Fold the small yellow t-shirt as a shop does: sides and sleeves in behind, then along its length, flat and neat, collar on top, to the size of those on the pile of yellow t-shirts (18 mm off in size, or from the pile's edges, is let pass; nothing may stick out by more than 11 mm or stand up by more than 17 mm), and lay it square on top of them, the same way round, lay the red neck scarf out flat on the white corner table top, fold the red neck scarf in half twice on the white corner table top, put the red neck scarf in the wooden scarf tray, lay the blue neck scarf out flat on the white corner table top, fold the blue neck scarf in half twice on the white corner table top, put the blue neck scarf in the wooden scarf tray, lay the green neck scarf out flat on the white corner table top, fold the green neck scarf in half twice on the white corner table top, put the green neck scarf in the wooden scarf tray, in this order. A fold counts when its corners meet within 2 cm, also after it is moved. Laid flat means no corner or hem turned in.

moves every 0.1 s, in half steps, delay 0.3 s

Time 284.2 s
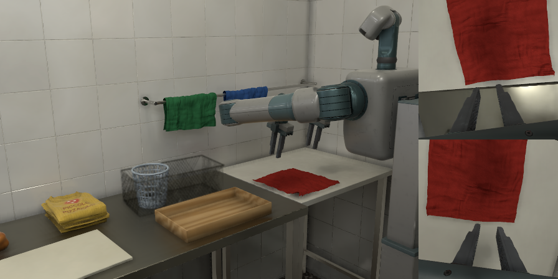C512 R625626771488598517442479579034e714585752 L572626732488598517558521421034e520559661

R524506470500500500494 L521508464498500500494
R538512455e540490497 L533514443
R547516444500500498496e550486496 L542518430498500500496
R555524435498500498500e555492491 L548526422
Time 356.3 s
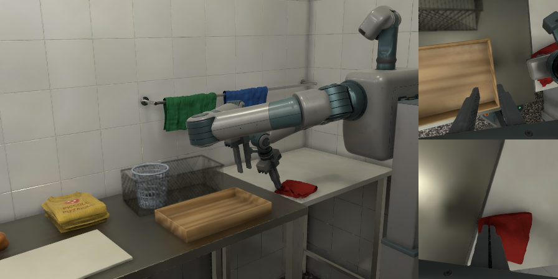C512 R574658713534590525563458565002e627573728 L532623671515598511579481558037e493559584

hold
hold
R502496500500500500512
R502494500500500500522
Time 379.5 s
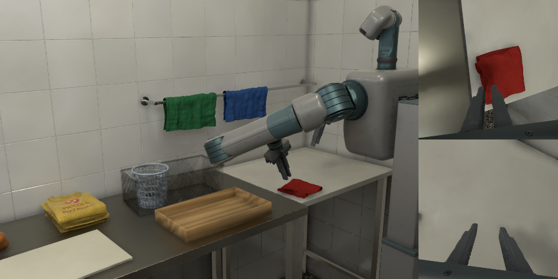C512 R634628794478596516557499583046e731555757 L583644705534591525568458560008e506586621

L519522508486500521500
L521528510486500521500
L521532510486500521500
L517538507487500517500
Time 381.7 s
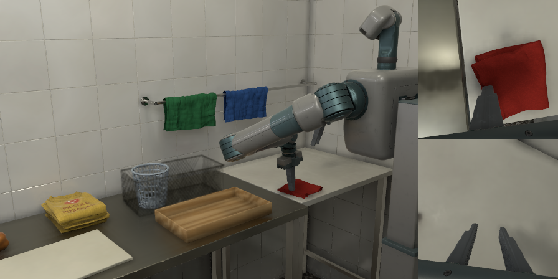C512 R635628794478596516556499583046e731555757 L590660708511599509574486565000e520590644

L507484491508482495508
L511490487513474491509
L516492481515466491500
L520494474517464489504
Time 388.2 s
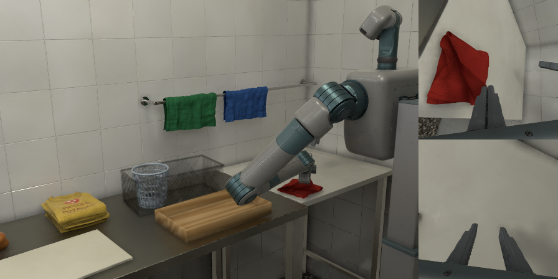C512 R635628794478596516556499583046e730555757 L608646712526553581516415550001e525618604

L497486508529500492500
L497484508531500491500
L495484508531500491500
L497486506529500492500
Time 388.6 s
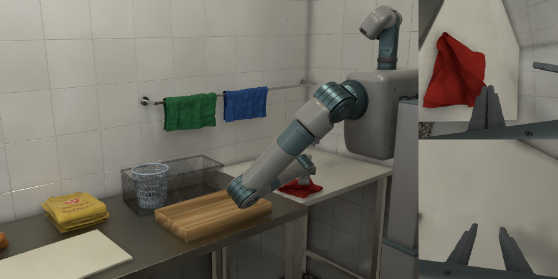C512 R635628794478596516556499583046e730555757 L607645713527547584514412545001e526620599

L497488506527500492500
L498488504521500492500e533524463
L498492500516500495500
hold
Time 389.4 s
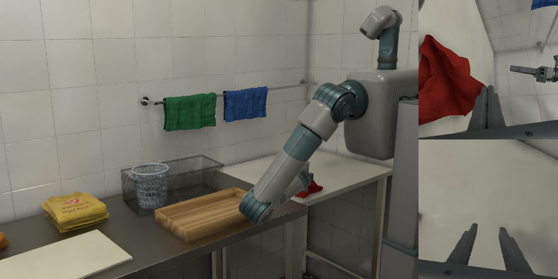C512 R635628794478596516556499583046e730555757 L606642716530519593506402518001e536628584

L495502490494500502500
L495504486490500503500
L495504482488500505500
L492508479486500505500
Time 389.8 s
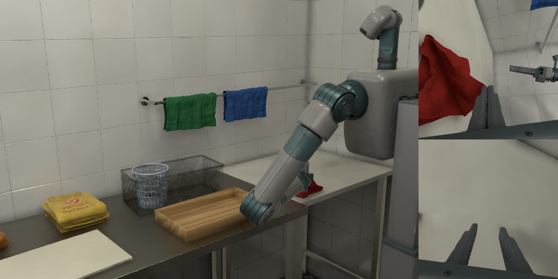C512 R635628794478596516556499583046e730555757 L606642716530519594505402518001e536628584

L490508477484500505500
L490512473482500505500
L490514473480500506500
L492516471480500506500
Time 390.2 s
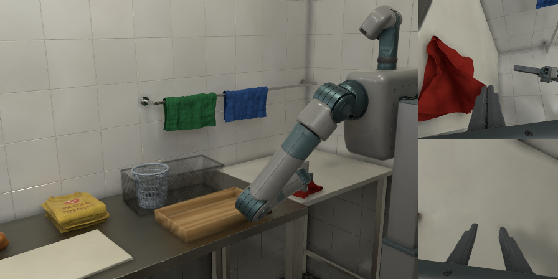C512 R635628794478596516556499583046e730555757 L605643714529525592508403524001e532625585

L489518469478500506500e465468519
L489520467478500506500e465470519
L487520467479500508500
L487522463479500508500
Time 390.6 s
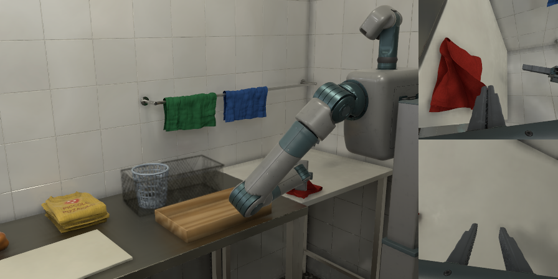C512 R635628794478596516556499583046e730555757 L604645710528534590510406533001e527621587

L487522463479500508500
L487522463478500506500
L489524465480500506500
L492526471480500506500
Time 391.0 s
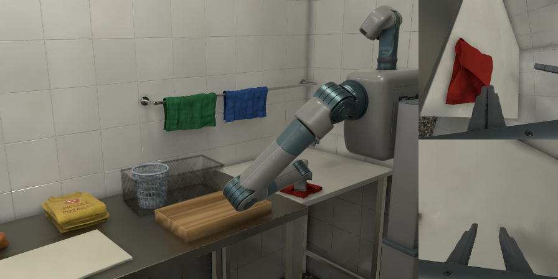C512 R635628794478596516556499583046e730555757 L602648705526547584514412545001e522616589

L494528476482502505500
L497530482482502505500e490486523
L497532484484500505500e492490525
L497530490486500505500e496494522
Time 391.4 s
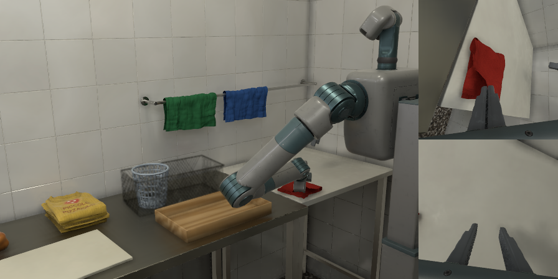C512 R635628793478596516556499583046e730555757 L600652699525557579517418554001e520614590

L499526492488500503500e500500518
L499518494e501500512
Le499498508
hold
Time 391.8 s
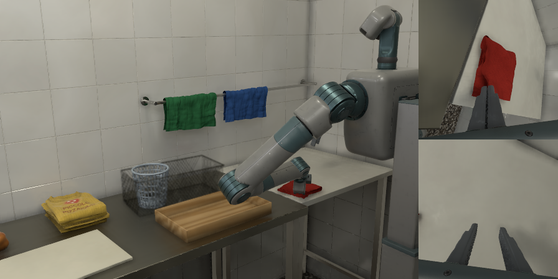C512 R635628794478596516557499583046e730555757 L599657697523564573519423561001e519612593

hold
hold
L502494502500500500513
L502490506
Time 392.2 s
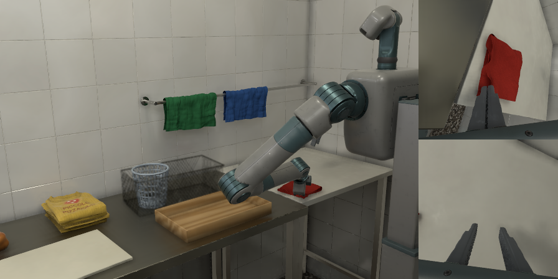C512 R635628794478596516556499583046e730555757 L599660697523567571520426564001e519612594

hold
L502494502
L502496496
L501498492500500500514
L501498486
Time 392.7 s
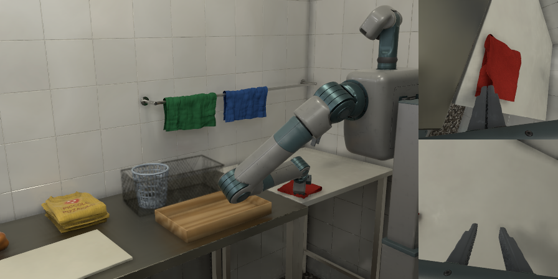C512 R635628794478596516556499583046e730555757 L599659698523567571520426564001e519612595

L499498484
L496496480
L494494480
L490492479498504502500
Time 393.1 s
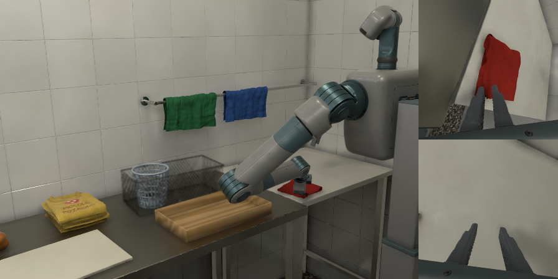C512 R635628794478596516556499583046e730555757 L599659697523567571520426564015e519612595

L486488477496508502503
L482480475492516505500
L478474474490522505503
L476466472488526505500e440414521
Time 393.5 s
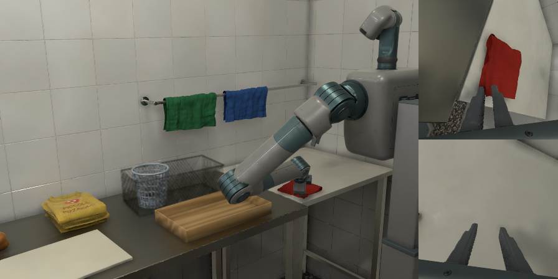C512 R635628794478596516556499583046e730555757 L599658694523567570520426564015e518611592

L478464472486528505503e440408527
L476464480485532507500e443404539
L475468490483536511503e448402551
L470470503483538511500
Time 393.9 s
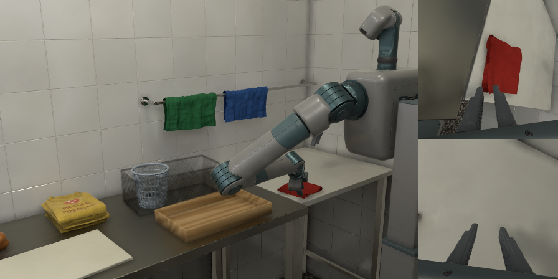C512 R635628794478596516557499583046e730555757 L596655691527570566527429565021e511602593

L465470513485538511500
L462472521485534511500
L464474527487532509503
L468476527489526509500
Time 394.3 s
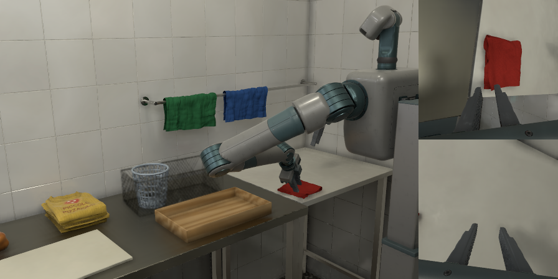C512 R634628793478596516556499583046e730555757 L592650688534577554542436564027e502587600

L472480524491522507500
L481484516
L491492507
hold
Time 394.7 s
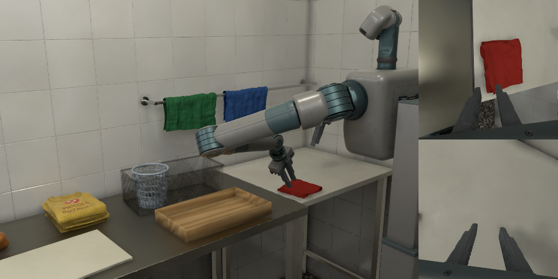C512 R634628794478596516556499583046e730555757 L585646693539583540559444559030e498574609

hold
hold
hold
hold
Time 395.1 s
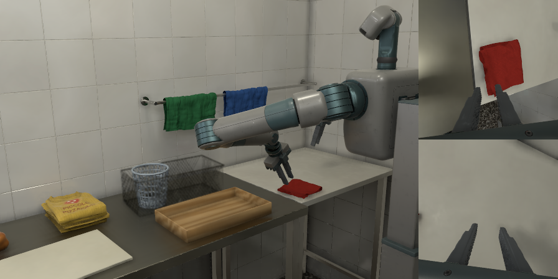C512 R634628794478596516556499583046e731555757 L583644695540585535563447556030e497569612

hold
L502500498
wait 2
L507504493500498500500
L515508489502494500497
L525514482502490498500
L530518479504488498500
L534522479504486498500e511540493
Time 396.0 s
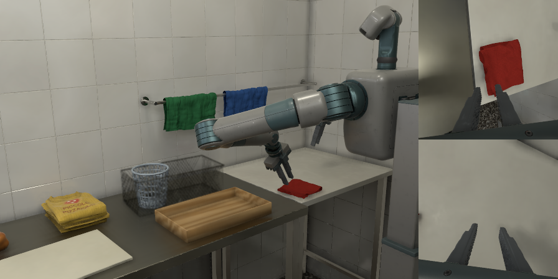C512 R634628793478596516556499583046e731555757 L583644695540585535563447557030e497570612

L537524481504484498497
L537528485504482498500
L537532489504480496500
L536532495504480496500
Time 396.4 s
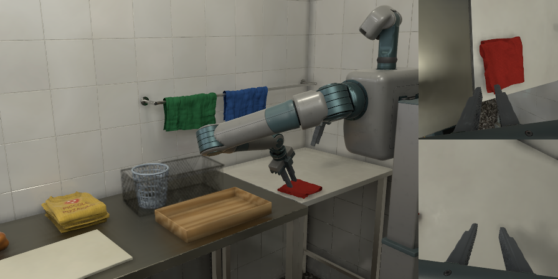C512 R634628793478596516556499583046e731555757 L586647693538584538560446559027e499575610

L532532499504482496500
L528532502502488498500
L526532504
L523528506
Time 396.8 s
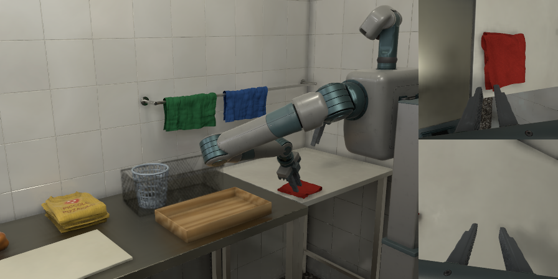C512 R635628794478596516556499583046e730555757 L592652690536583543553444564024e502585609

L519524508
L521514516502498500500
L522508524e515514531
L522502526504500498500
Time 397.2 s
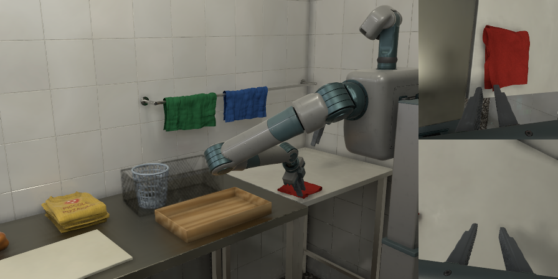C512 R635628793478596516556499583046e730555757 L597658691534582546548443567024e506592610

L518500523506500498500
L513498517509500493500
L509496509513500491497
L506496505515500489500
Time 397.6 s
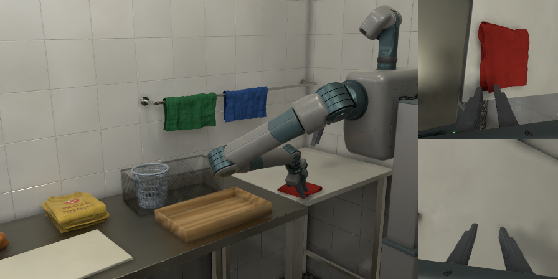C512 R634628793478596516556499583046e730555757 L601660695534581547547442566024e509595614

L504496502515500489500
L502496502517500489500
L502494504517500489500
L504494504517500489500
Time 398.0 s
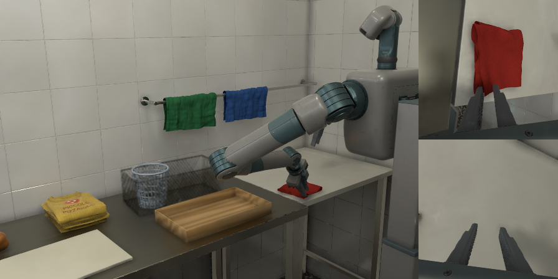C512 R635628794478596516556499583046e730555757 L603660697537577552545436563021e510597612

L506494503515500489500
L506496505515500491500
L507496507515500491497
L509496509513500491500
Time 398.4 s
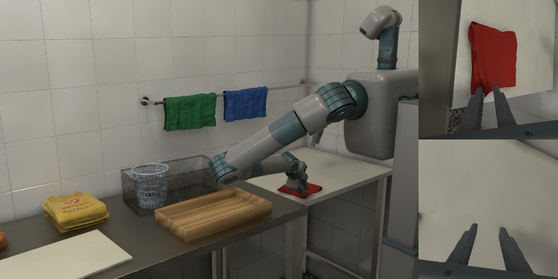C512 R635628794478596516556499583046e730555757 L603659698542570558540428557021e510600605

L507496507511500491500
hold
L502498502506500498500
hold
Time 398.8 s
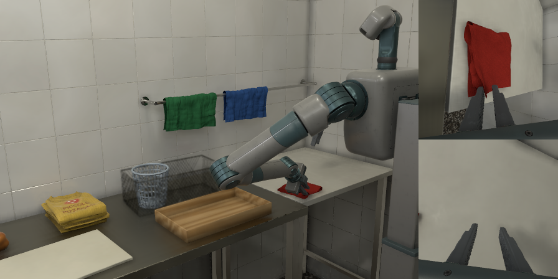C512 R635628793478596516556499583046e730555757 L604659700546562564536422551018e511602601

hold
hold
L500496496502500498500
L500494496504500498500
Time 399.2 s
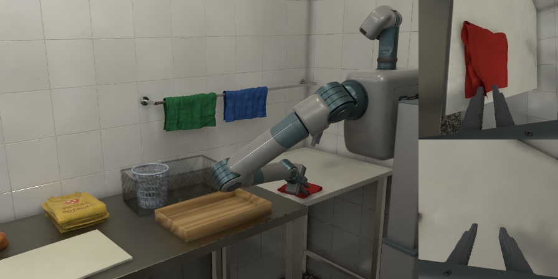C512 R634628794478596516556499583046e730555757 L605658700547559566534419548018e512604599

L500492496506500496500
L502492498508500495500
L502492500508500495500
L504494504506500496500
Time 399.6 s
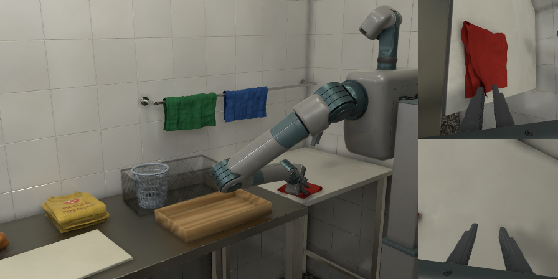C512 R634628794478596516556499583046e730555757 L605658700548558566534418547018e512604598

L506496505506500496500
L509498509
L513498511504500498500
L513498511504500498500e507508515
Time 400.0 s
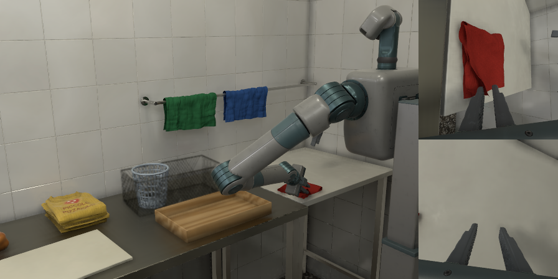C512 R634628793478596516556499583046e730555757 L605657701549554568531416544018e513605596

L509500507
L504500504
hold
L502498498500500500497
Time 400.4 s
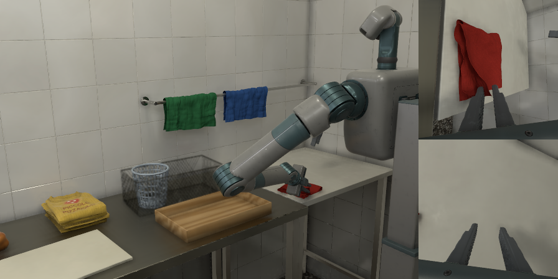C512 R635628794478596516557499583046e730555757 L607657703550552569530414542018e514607596

L502498498
hold
hold
hold
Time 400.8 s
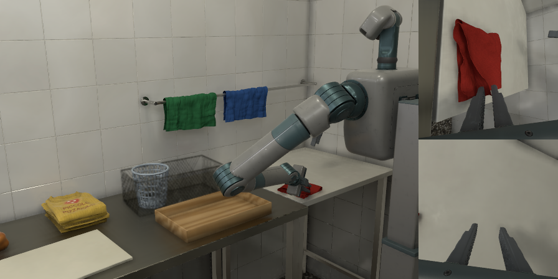C512 R634628793478596516556499583046e730555757 L607657703550551570530414542015e514607597

L500498498494500504500
L500498498489502509503
L500498498481504514500
L500500498475506518500
L500500498472506522500
L502500498468506525500
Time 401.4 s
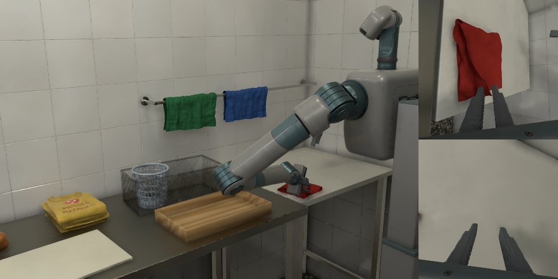C512 R634628793478596516556499583046e730555757 L607657703549554568531416544018e514606599

L502502496466508527500e496444617
L501504494464508529500
L500504496464506529500
L500504496466504527500
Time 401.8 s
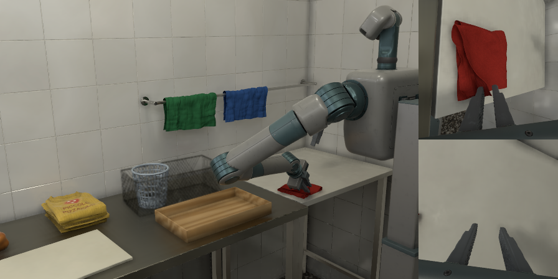C512 R634628794478596516557499583046e730555757 L607657703544568558541427554018e511600612

L502504496468502525500
L502504496472500522500
L502504498474500522500
L502504498476500520500e533470578
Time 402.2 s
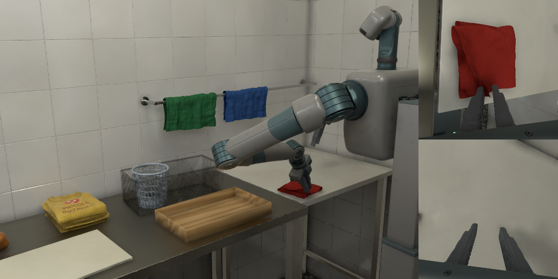C512 R635628794478596516557499583046e730555757 L607658703536582544552443564018e513592630

L500502498479500518500
L500502498483500513495
L499502494
L497502492494500504488
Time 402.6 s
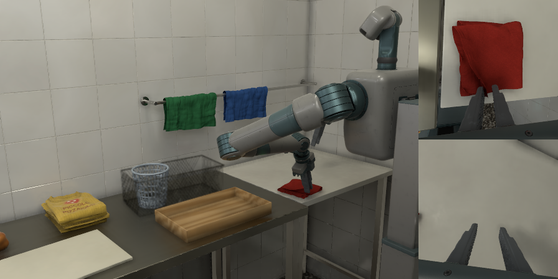C512 R635628794478596516557499583046e731555757 L608659703524593528559463572018e518588643

L495502490
L493502491
L495502490
hold
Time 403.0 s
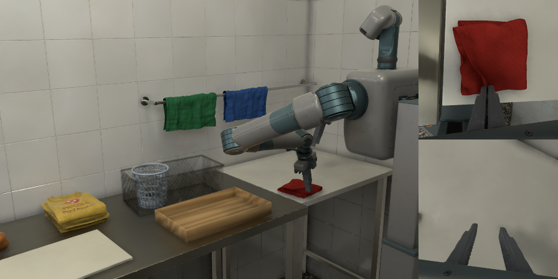C512 R635629794478596516557499583046e731555757 L608660703518596521561472574002e521585650

hold
L500498498
hold
hold
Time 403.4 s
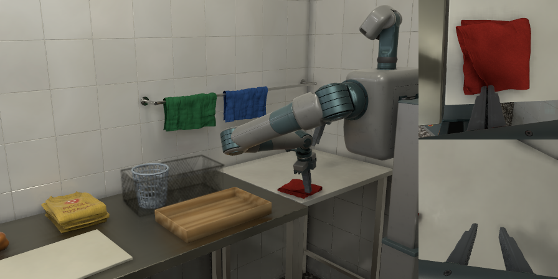C512 R635628794478596516556499583046e731555757 L607660702518596521561473574002e520585649

hold
hold
L500496496
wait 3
L500494498504500498500
L500490500509500493500
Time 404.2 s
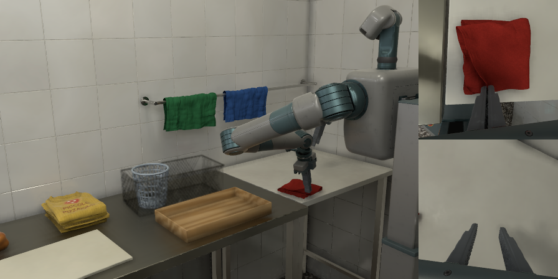C512 R635628794478596516556499583046e731555757 L607660702518596521561472574002e520585649

L502484502513498489500
L502482504517498487500
L502478504519498484500
L504476506523498482500
L505474508525498482500e473512444
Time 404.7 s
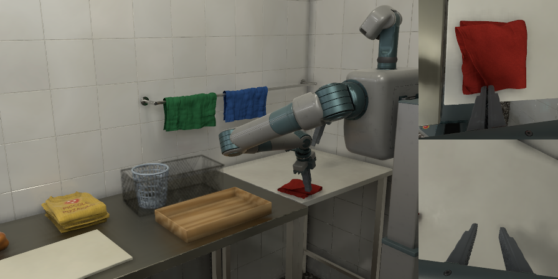C512 R635628794478596516556499583046e731555757 L607659702521594525560467573002e519586646

L507474509526498480500e475514442
L505474512528498480500
L507476511528498478500
L507478513530496475500
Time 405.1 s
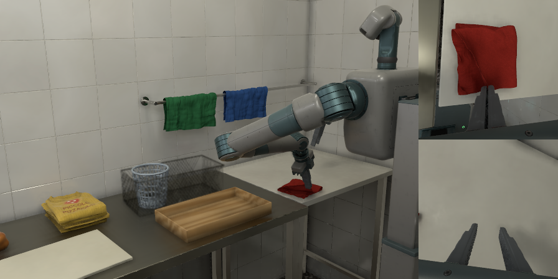C512 R635628794478596516556499583046e731555757 L608655704529588537555453569002e515588638

L507480513532496475500
L507482515534496475500
L509482517536496475500
L510482519536496475500
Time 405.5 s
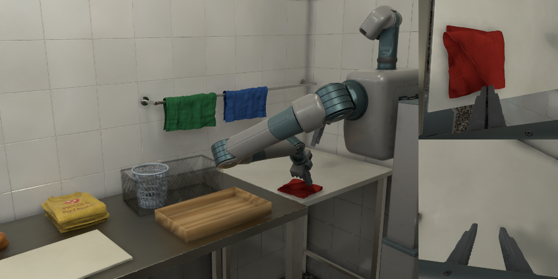C512 R635628794478596516556499583046e731555757 L609652706539577550547437561002e512592628

L510484519536494475500
L510484519536494475500
L510484519534496475500
L510484519534496477500
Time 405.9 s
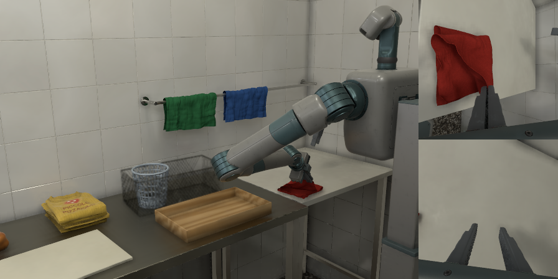C512 R635628794478596516556499583046e731555757 L610649710547561564536420549002e512600615

L510486519530496479500
L509488517529496482500
L509488517525496482500
L507490513523496484500
